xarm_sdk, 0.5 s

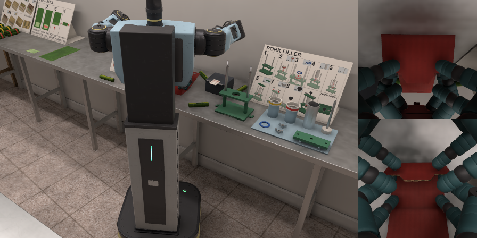R 385 -64 806, -47 25 -85, 47 88 0, 54, tips 18 -35 131, 19 35 131, -19 35 131, -19 -36 131. L 372 -58 818, 56 -30 -77, 46 89 0, 39, tips 19 28 112, 19 -28 112, -19 -28 112, -19 28 112. Base. Camera -1206 -218 1639, 83 8 -55, 10 -100 0
right.set_servo_cartesian([384.7, -63.8, 805.8, 179.9, -31.9, 151.9])
right.set_gripper_position(413)
right.move_thumb(18.3, -35.3, 130.8)
right.move_index(18.6, 35.2, 131.0)
right.move_middle(-18.6, 35.0, 131.1)
right.move_ring(-18.6, -35.8, 131.0)
left.set_servo_cartesian([371.7, -57.5, 817.6, -179.9, 39.6, 152.5])
left.set_gripper_position(299)
left.move_thumb(18.6, 27.9, 112.2)
left.move_index(18.6, -27.5, 111.8)
left.move_middle(-18.6, -27.9, 112.3)
left.move_ring(-18.6, 27.8, 112.1)
base.move(0.0, 0.0, 0.0)

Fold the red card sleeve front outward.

right.set_servo_cartesian([383.4, -63.4, 803.1, 179.8, -32.2, 152.1])
right.set_gripper_position(417)
right.move_thumb(18.6, -35.4, 130.8)
right.move_index(18.6, 35.6, 131.1)
right.move_middle(-18.6, 36.5, 131.5)
right.move_ring(-18.6, -34.9, 132.1)
left.set_servo_cartesian([352.8, -47.3, 848.3, -179.6, 34.9, 152.3])
left.set_gripper_position(309)
left.move_thumb(18.6, 28.8, 113.0)
left.move_index(18.6, -28.2, 112.3)
left.move_ring(-18.6, 27.7, 112.1)
